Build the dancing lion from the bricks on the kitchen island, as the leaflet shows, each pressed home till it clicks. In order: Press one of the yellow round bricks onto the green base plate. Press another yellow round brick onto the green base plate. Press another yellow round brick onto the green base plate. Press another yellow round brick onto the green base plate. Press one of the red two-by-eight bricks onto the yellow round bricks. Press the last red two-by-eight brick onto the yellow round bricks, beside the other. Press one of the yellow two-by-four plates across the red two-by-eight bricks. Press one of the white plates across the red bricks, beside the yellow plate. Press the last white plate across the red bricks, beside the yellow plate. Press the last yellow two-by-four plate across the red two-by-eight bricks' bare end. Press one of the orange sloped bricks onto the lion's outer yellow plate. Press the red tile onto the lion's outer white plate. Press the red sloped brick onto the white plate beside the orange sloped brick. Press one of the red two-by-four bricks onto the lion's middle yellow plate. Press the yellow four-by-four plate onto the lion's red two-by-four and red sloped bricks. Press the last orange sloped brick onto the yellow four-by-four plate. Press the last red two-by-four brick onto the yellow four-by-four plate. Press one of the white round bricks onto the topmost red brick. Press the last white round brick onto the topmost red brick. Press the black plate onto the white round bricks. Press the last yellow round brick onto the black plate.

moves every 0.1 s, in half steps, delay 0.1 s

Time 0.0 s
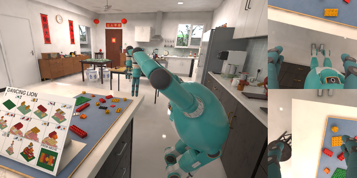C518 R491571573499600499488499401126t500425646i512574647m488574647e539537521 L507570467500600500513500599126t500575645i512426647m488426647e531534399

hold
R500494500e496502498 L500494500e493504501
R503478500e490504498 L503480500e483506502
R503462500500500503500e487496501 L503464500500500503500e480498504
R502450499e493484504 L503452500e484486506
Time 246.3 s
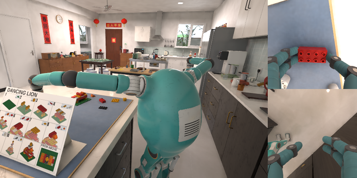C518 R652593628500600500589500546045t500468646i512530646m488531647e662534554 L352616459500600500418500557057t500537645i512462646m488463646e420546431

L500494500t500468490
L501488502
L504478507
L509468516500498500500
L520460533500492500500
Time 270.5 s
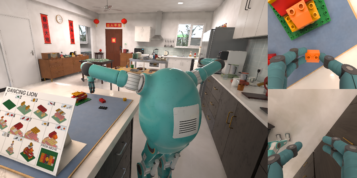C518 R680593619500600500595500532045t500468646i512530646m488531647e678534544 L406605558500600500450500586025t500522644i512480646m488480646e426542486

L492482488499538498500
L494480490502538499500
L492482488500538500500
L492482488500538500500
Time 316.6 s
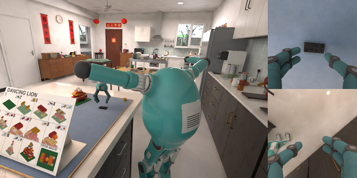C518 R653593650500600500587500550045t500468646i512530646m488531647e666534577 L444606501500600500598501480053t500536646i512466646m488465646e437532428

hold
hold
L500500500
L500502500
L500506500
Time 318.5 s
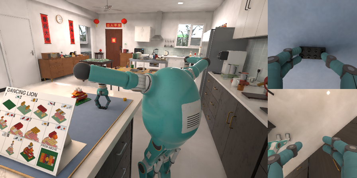C518 R653593650500600500587500550045t500468646i512530646m488531647e666534577 L445615501500600500597500478043t500527646i512467646m488467646e436535430

Lt500493499
hold
Lt500494499m500500501
Lt500496499i500503500m500503500
Lt500494498i500505499m500505499
L498500501m500506499
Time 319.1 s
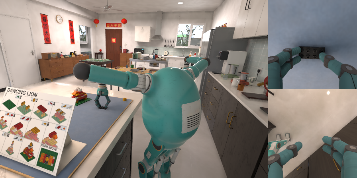C518 R653593650500600500587500550045t500468646i512530646m488531647e665534577 L445615501500600500597500478040t500524646i512467646m488467647e436535430

L498496501t500493498
L498490501t500492498i500505500
L494480502t500491497m500505499
L488470505500502500500
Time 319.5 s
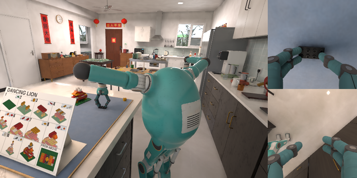C518 R652593650500600500587500550045t500468646i512530646m488531647e665534577 L445614501500600500597500478037t500522646i512468646m488468647e436534430

L475462514500504500500t500490497i500507499m500507499
L459458523500506500500
L442456531500508500500t500489496i500509498m500509498
L429454537500510500500
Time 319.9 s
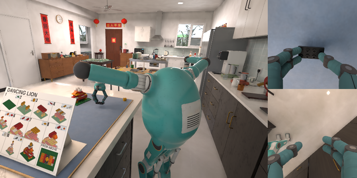C518 R653593650500600500587500550045t500468646i512530646m488531647e666534577 L438605505500600500597500474037t500522645i512468647m488468647e436533431

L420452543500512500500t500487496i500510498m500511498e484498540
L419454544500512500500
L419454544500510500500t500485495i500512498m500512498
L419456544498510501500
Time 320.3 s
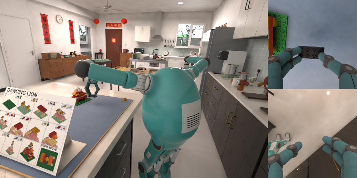C518 R653593650500600500587500550045t500468646i512530646m488531647e666534577 L421595514501600500594499466037t500522645i512468647m488468647e433533439

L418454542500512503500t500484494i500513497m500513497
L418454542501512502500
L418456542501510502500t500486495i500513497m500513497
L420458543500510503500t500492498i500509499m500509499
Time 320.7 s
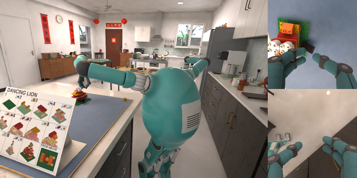C518 R652593650500600500587500550045t500468646i512530646m488531647e666534577 L403585524501600500591499458011t500508640i512479644m488479644e430535453

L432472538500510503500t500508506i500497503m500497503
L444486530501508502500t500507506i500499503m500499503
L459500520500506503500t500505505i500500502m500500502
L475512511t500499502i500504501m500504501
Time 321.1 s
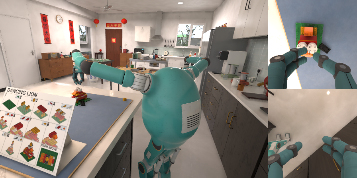C518 R652593650500600500587500550045t500468646i512530646m488531647e665534577 L389579531501600500588499452012t500510645i512481646m488481646e431536470

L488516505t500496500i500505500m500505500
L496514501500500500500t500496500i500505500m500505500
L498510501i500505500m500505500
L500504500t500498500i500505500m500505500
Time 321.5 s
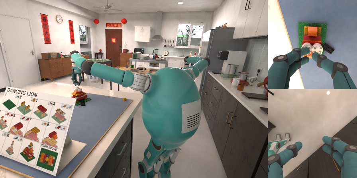C518 R652593650500600500587500550045t500468646i512530646m488531647e665534577 L387582532500600500587500451003t500507645i512486647m488486647e431537474

Li500505500m500505500
Li500505500m500505500
Lt500508500i500498500m500498500
L500498500t500516500i500489500m500489500
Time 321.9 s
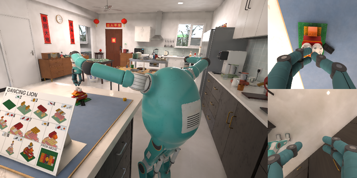C518 R653593650500600500587500550045t500468646i512530646m488531647e666534577 L387582532500600500587500451000t500505645i512492647m488492647e431537474

L500496500t500523500i500480500m500480500
L500490500t500522500i500478500m500478500
L500486500t500515500
L500482500
